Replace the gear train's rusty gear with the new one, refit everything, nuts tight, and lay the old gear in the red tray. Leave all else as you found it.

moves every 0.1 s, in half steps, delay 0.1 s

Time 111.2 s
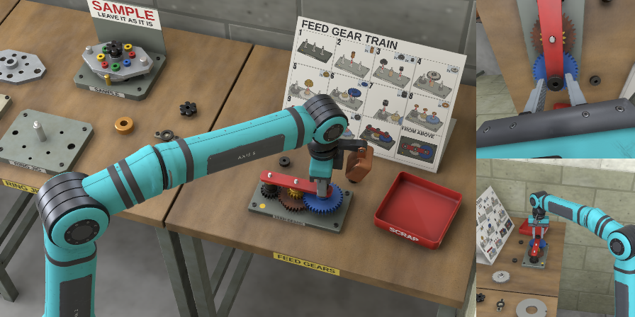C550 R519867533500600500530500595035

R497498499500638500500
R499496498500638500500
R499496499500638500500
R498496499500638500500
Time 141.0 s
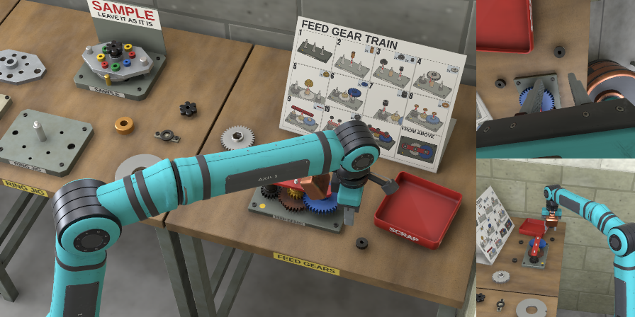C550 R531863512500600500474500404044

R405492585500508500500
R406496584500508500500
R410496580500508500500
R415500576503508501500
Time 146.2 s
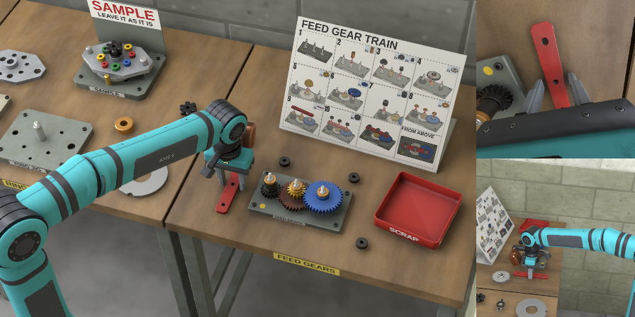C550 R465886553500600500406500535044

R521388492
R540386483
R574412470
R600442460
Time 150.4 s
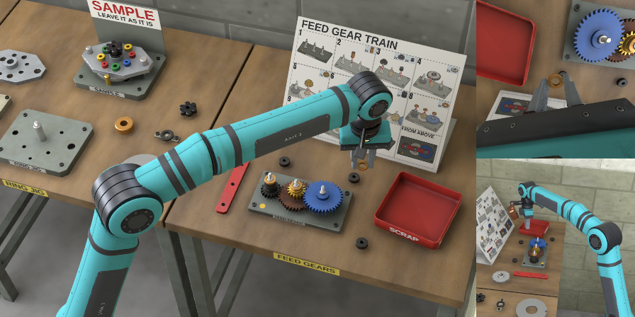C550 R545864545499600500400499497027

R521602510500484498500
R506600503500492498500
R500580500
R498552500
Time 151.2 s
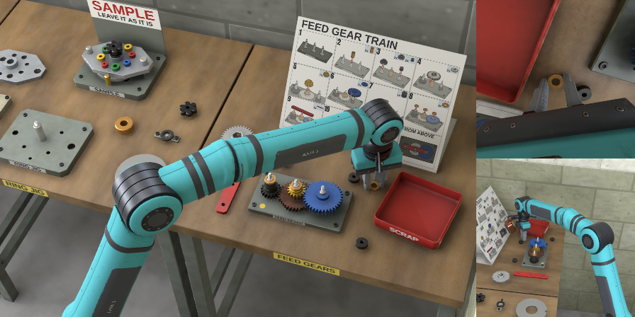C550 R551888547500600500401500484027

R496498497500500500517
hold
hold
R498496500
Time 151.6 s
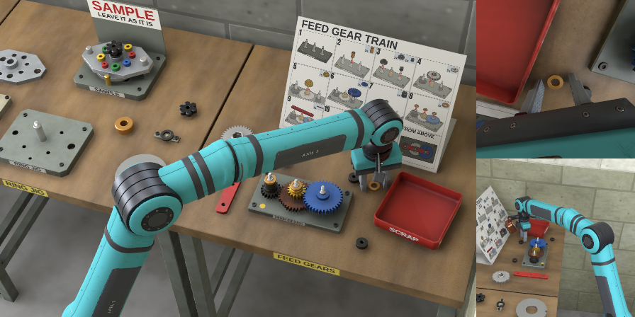C550 R551888547500600500401500484044

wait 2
R498486500
R498472500
R498444500
R496420497
R487398496500506500500
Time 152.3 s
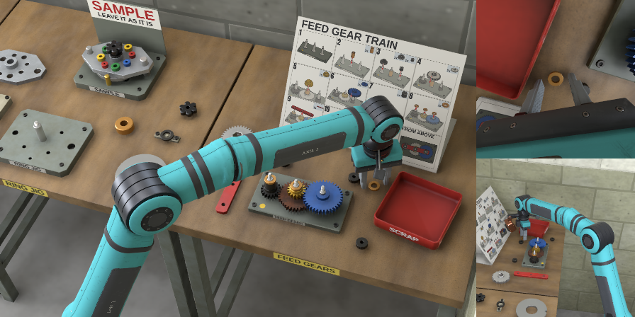C550 R551884547500600500401500484044

R471390493500514500500
R441402489500522500500
R413426485500528500500
R391456479500532500500
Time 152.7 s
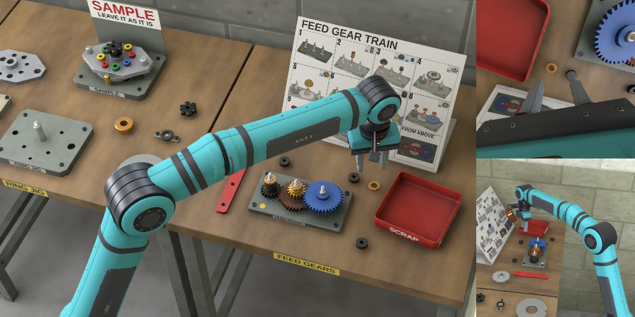C550 R547867547500600500400500490044

R381478478500534500500
R376490476500534500500
R377496476500534500500
R379496476500534500500
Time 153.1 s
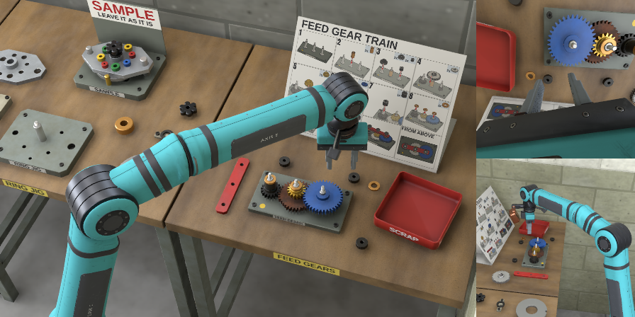C550 R528862543500600500401500510044

R387500479500532502500
R407510483500528502500
R430524487501522502500
R460538491500514500500
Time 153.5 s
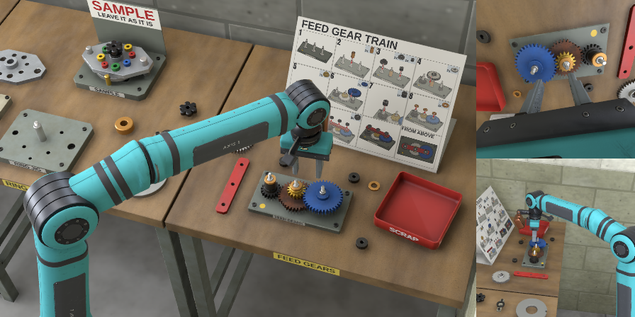C550 R509862539500600500404500529044

R482546496
R493540498
R497528499
R497514499
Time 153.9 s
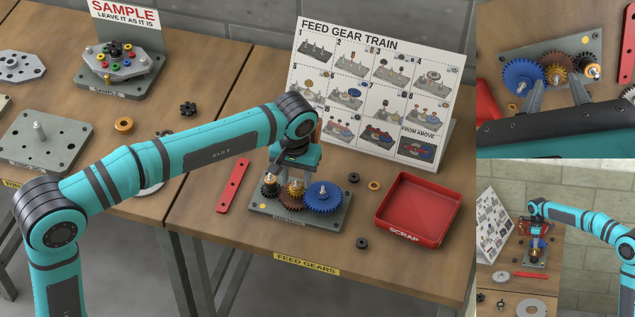C550 R504870539500600500406500535044

hold
hold
hold
R497496499500500500478
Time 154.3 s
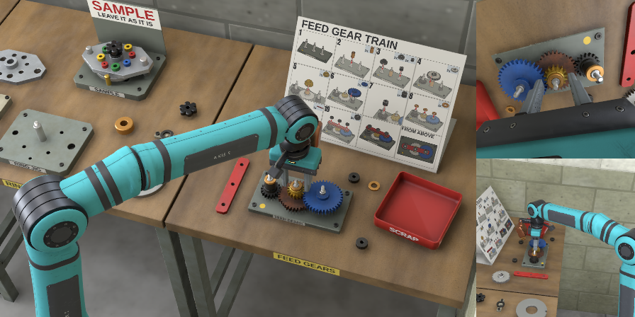C550 R504872539500600500406500535044

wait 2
R497498499
hold
R497498499500500500493
hold
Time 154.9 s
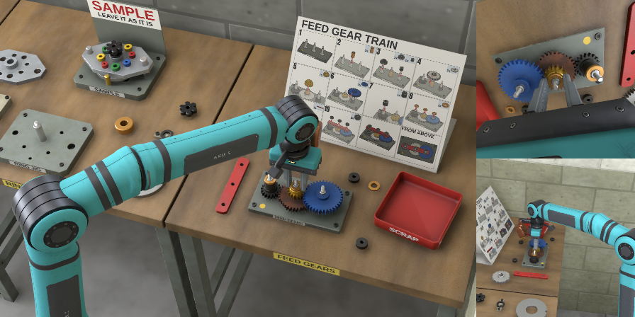C550 R504872539500600500406500535027

hold
R497488499
R497476499
R497456499
R496444501500498500500
R498444518500490500500
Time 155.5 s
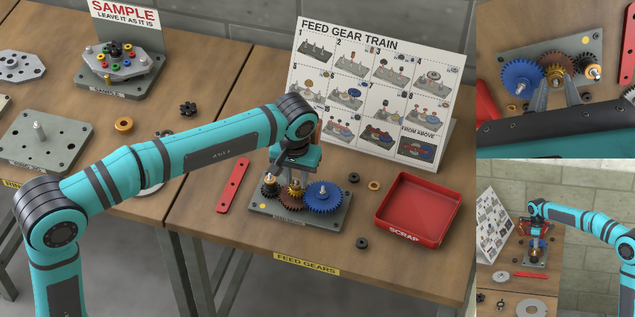C550 R504869539500600500406500535027

R498454541500478500500
R502472576500464500500
R501486604500452500500
R501494628500446500500
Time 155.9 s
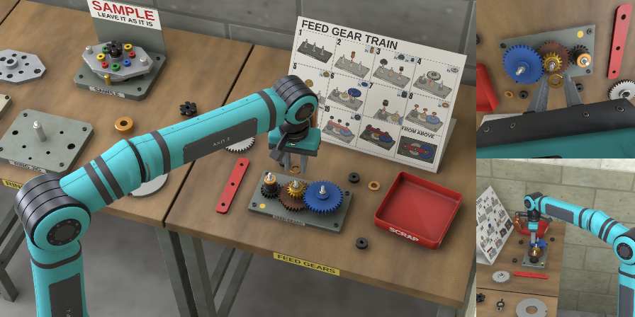C550 R504861545500600500403500525027

R501502636502444500500
R501516632502444500500
R502538622502444500500
R500574592502444500500
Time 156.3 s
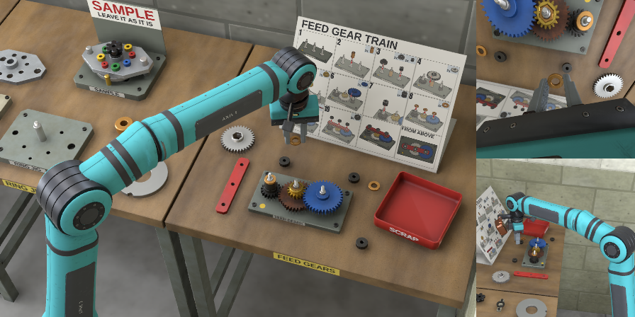C550 R505861567500600500400500492027

R500602561502444500500
R497610528502444501500
R499598510500444500500
R497572501500452500500
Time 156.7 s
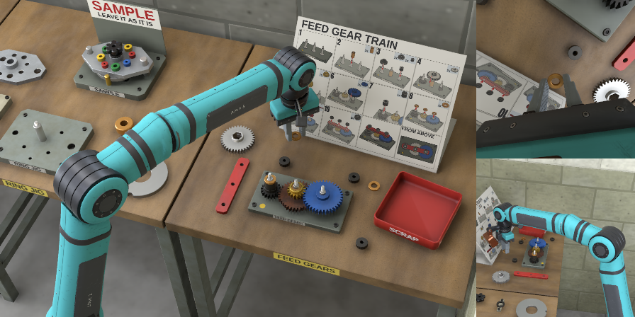C550 R505877581500600500409500459027

R498546499500462500500
R498522499501478498500
hold
hold
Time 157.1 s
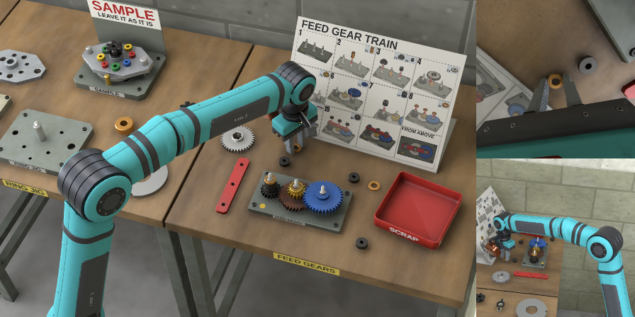C550 R505887581500600500422500438027

R498498499500500500500
hold
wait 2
R497498497500500500517
hold
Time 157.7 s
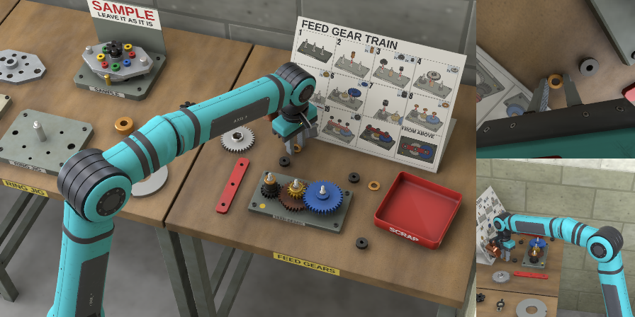C550 R505888581500600500423500437027

hold
R497496500
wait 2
R498486499500508500500
R498470499500518500500
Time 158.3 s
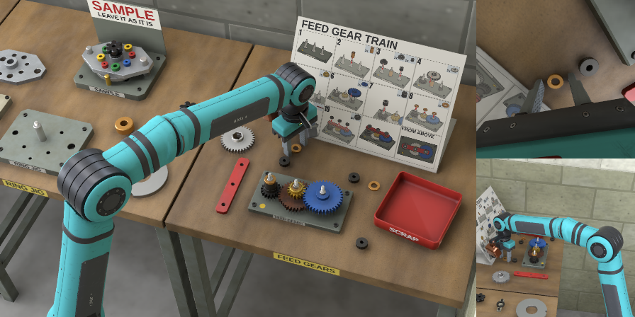C550 R505888581500600500423500437044

R498442499500532500500
R498418496500542500500
R500398486500546500500
R505390471500548500500
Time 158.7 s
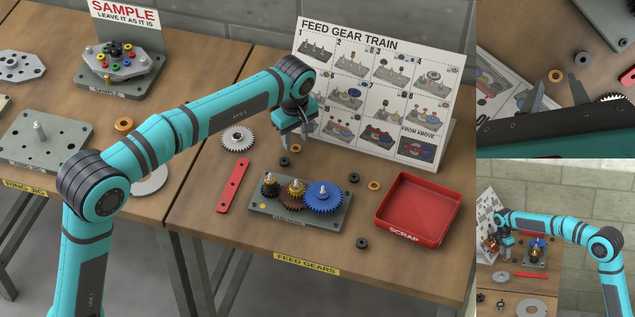C550 R505880581500600500413500450044

R515404443500548500500
R522428414500548500500
R528460391500548500500
R533480380500548500500
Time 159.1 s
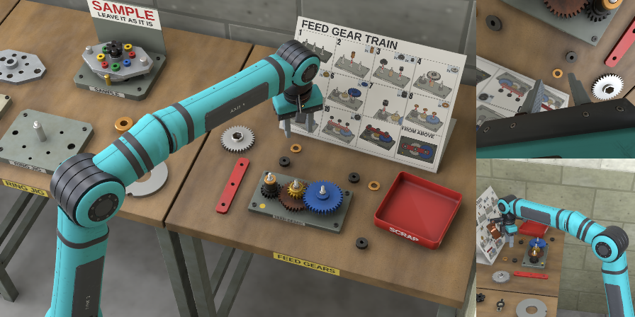C550 R507864572500600500403500477044

R532492378500548498500
R533496376498548498500
R532498380498550498500
R529500388498548500500
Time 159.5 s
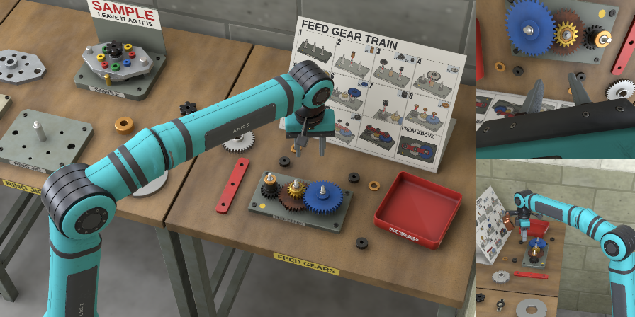C550 R513862552500600501400500506044

R524512410500542500500
R516526433500532500500
R508546462
R502556480497508499500
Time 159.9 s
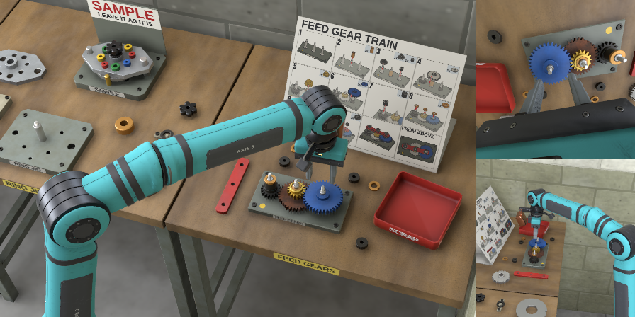C550 R518864535500600501405499532044

R500552494
R497538499
R497520499
hold
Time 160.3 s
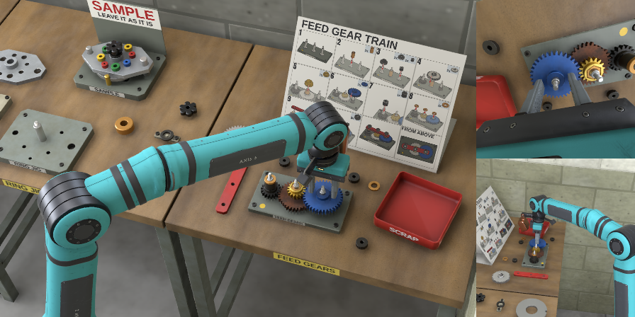C550 R519873533500600500406500535044

R497500499
hold
hold
R497496499500500500478
hold
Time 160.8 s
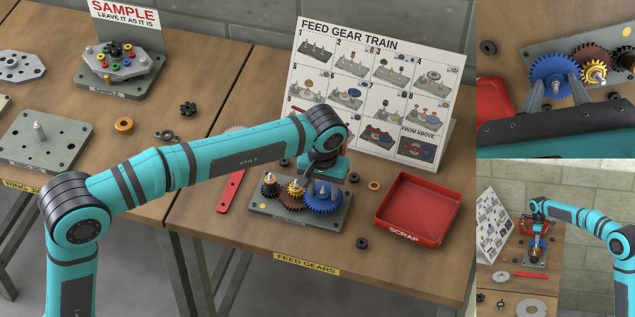C550 R519874533500600500406500535044

hold
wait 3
R497488499
R497476499
R497456499
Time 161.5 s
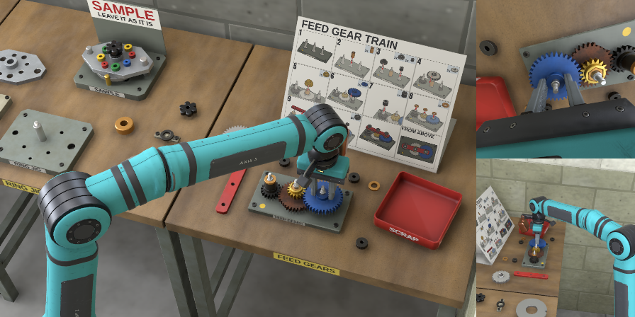C550 R519874533500600500406500535031

R497440499
R497428499
R499428503
R500436517
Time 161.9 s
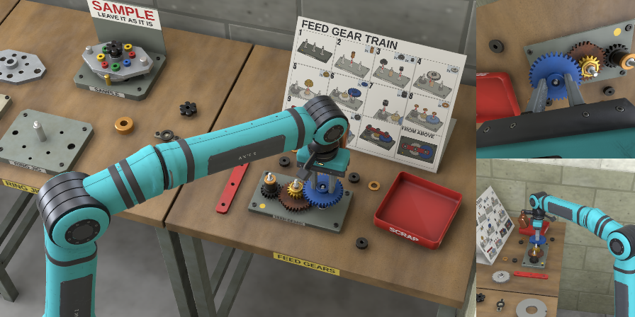C550 R519866533500600500406500535031

R501450536
R502468568
R505484592
R506496613
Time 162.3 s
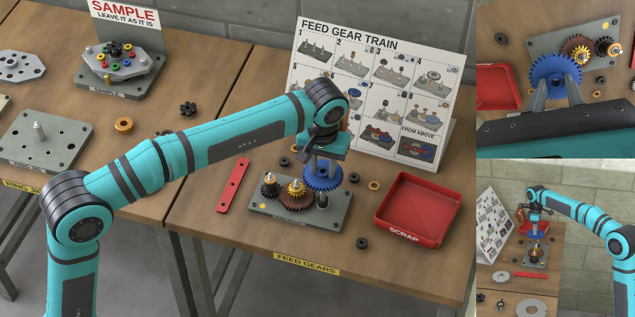C550 R519858538500600500406500535031

R507504621
R507524615502500499500
R506552600
R503582570
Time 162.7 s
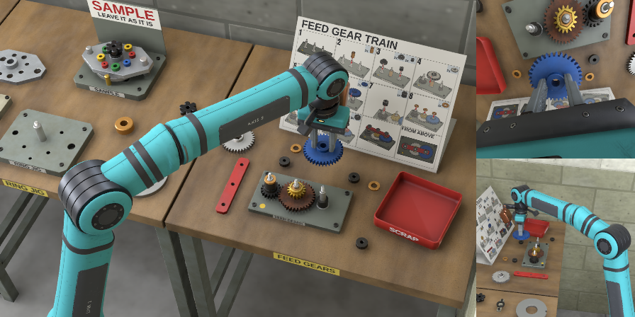C550 R521859559500600499406500535031

R500600540
R497598514
R496582501
R497558497
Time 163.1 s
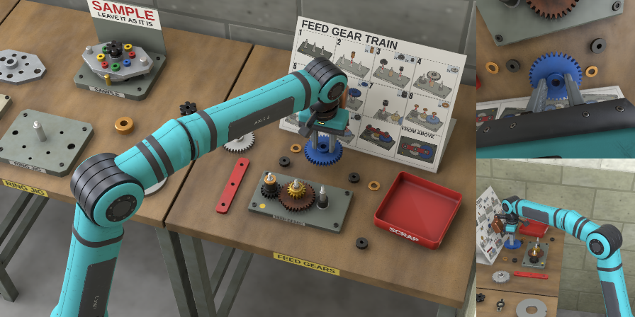C550 R522876568500600500406500535031

R497534499
R497514499
R497502499
hold
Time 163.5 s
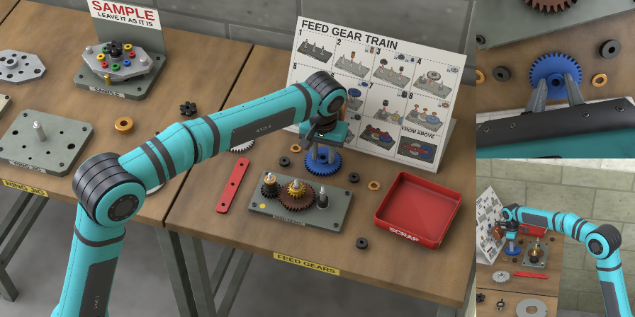C550 R522884568500600500406500535031

hold
R497494499
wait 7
R497494499500500500513
R497496499
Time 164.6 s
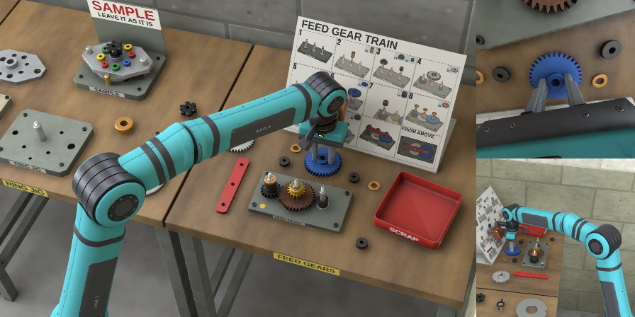C550 R522884568500600500406500535033

hold
hold
hold
hold
R497486499
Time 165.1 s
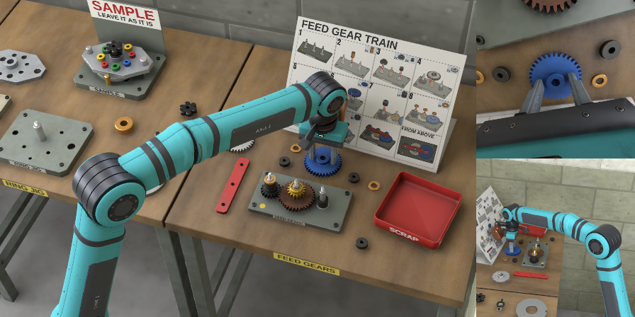C550 R522884568500600500406500535044

R497470499
R497440497
R495414491
R483400472
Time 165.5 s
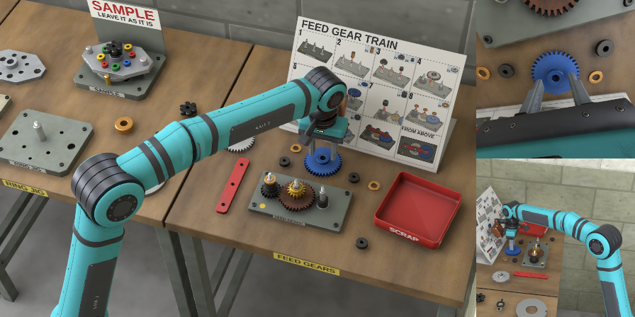C550 R521878568500600500406500535044

R468400450
R450424423
R438452402
R434478392
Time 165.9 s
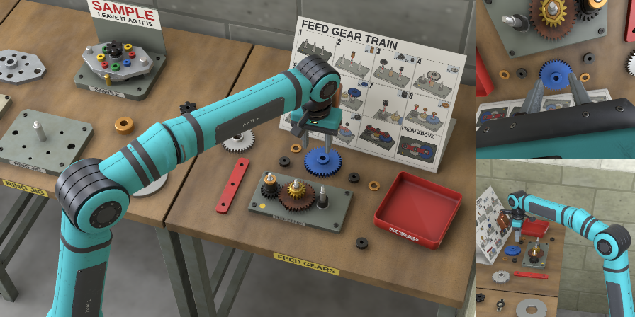C550 R516863559500600500406500535044

R435494394
R446510413
R458526434
R475546462
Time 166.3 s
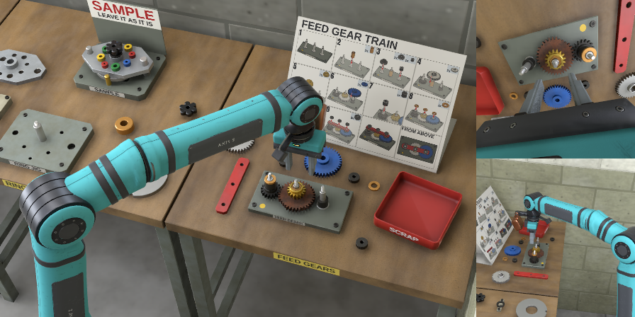C550 R506863542500600501406500535044

R487558481
R493554494
R497538499
R497520499
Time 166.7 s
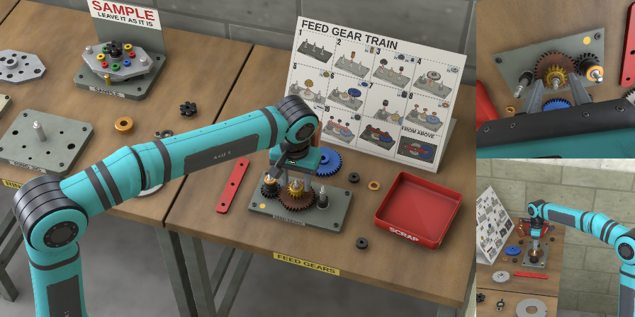C550 R504873539500600500406500535044

hold
hold
hold
R497496499500500500478
hold
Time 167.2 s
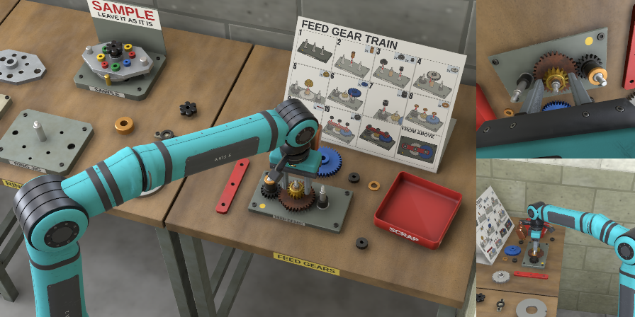C550 R504875539500600500406500535044

hold
hold
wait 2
R497488499
R497476499
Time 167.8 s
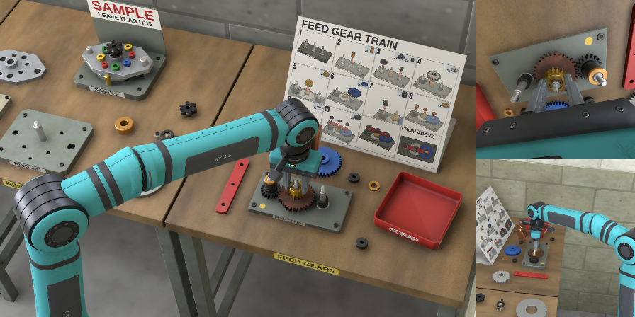C550 R504875539500600500406500535031

R497458499
R498444501
R498434501
R496434501
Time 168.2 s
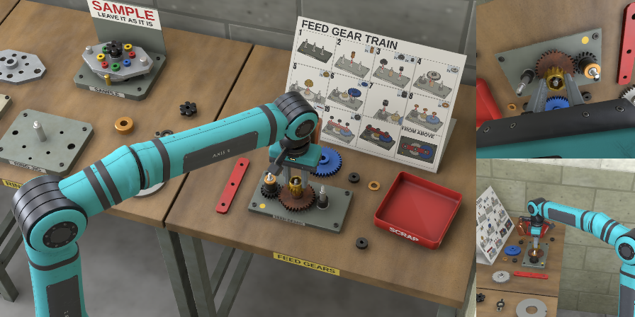C550 R504868539500600500406500535031

R492442514
R487454533
R479472563
R473486587
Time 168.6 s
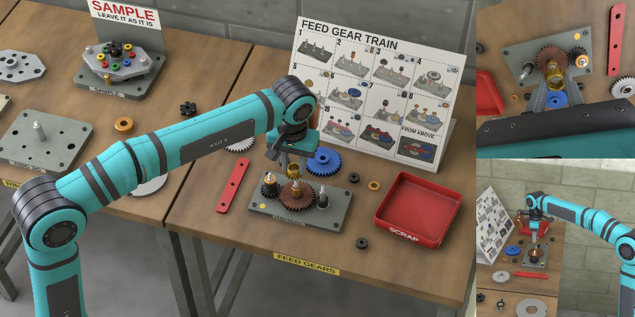C550 R502859542500600500406500535031

R465494607
R462496615
R461498619
R461506617
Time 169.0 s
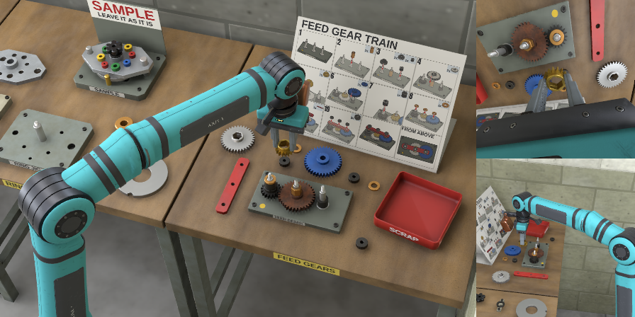C550 R497858560500600499406500535031

R463528608
R469556593
R477586564
R486604537
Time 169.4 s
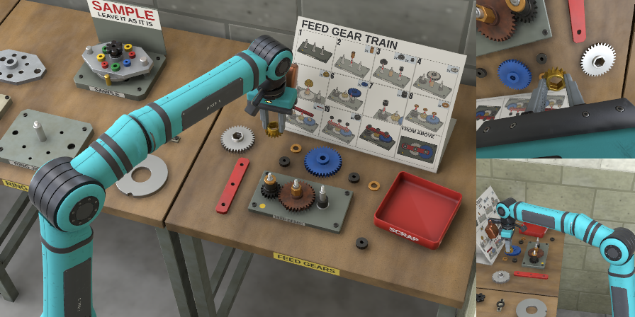C550 R491864579500600499406500535031

R492600514
R497584503
R497558499
R497536499
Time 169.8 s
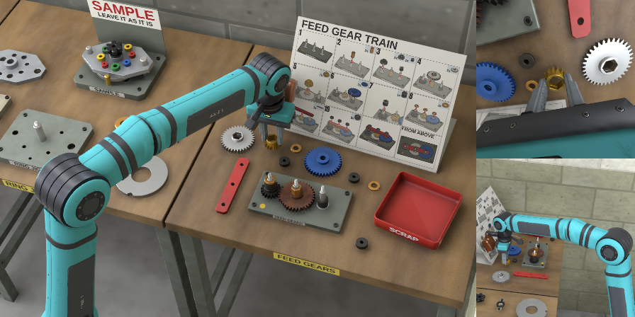C550 R491881582500600500406500535031

R497516499
hold
R497500499
hold
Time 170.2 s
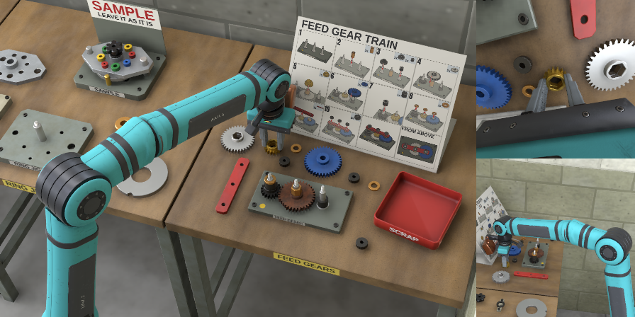C550 R490885582500600500406500535031

hold
R497498499500500500513
hold
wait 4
R499486498
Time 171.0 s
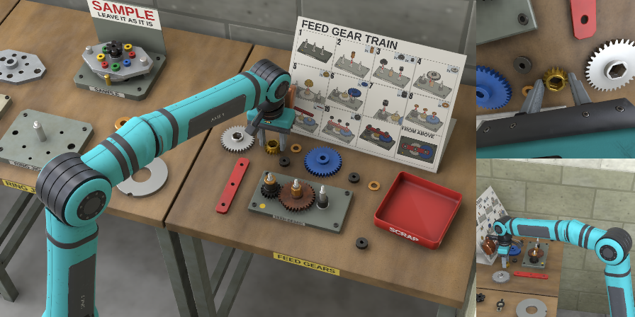C550 R490885582500600500406500535044

R499472498
R499446498
R498422494
R503402480
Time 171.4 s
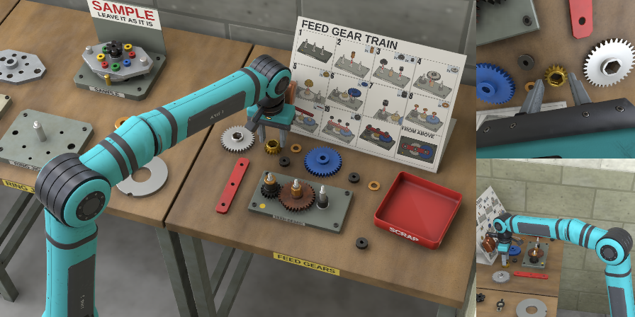C550 R491880582500600500406500535044

R508396459
R518416429
R526442405
R531472388
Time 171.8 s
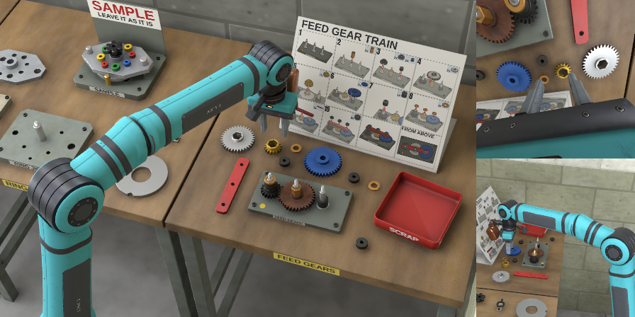C550 R493864574500600500406500535044

R532486381
R534494380
R533496383
R528500393
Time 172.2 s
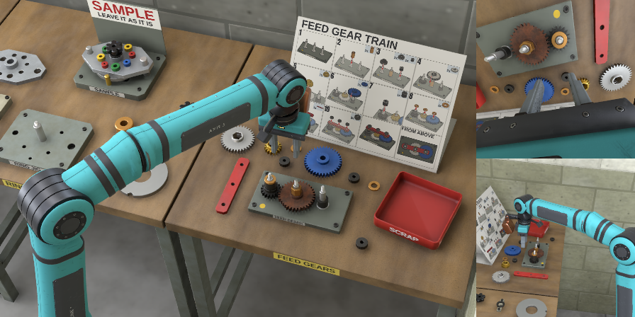C550 R499862554500600501406499535044

R524504410
R515510439
R506516466
R501514487
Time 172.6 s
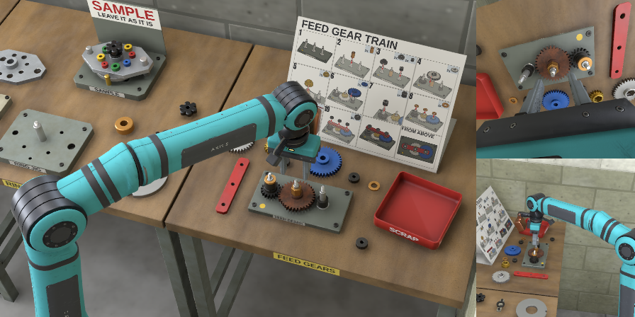C550 R503863539500600500406499535044

hold
hold
hold
hold
R497512499
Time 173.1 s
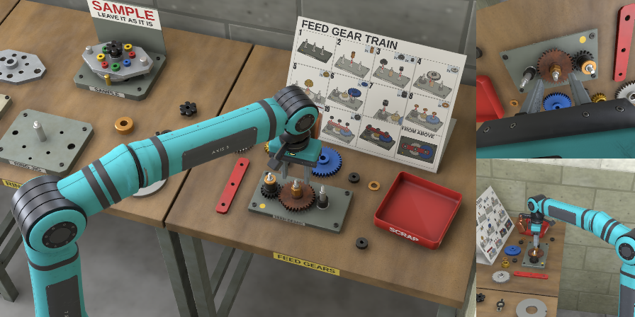C550 R504865539500600500406500535044

R497530499
R497554499
R497568499
R497564499
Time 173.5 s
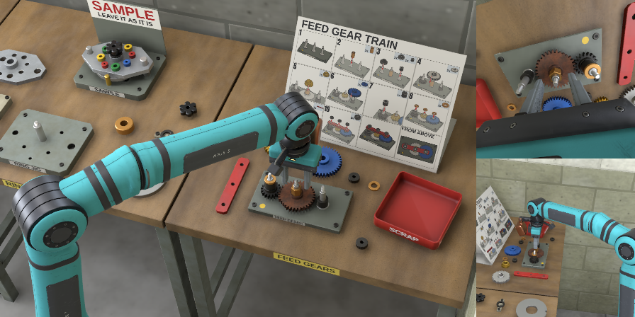C550 R504871539500600500406500535044

R497550499
R497526497
R497510499
hold
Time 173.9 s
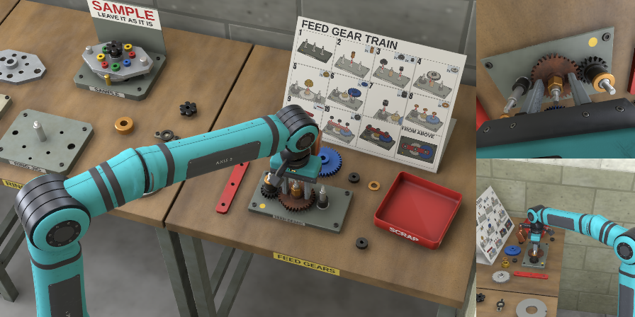C550 R504880538500600500406500535044

hold
hold
R497496499500500500478
hold
hold
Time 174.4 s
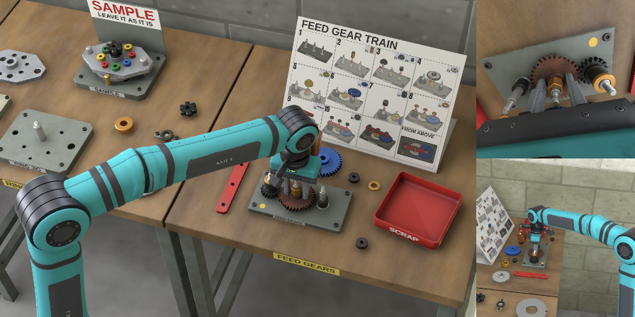C550 R504880539500600500406500535032

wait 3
R497482499
R497462499
R497436499
R497418499
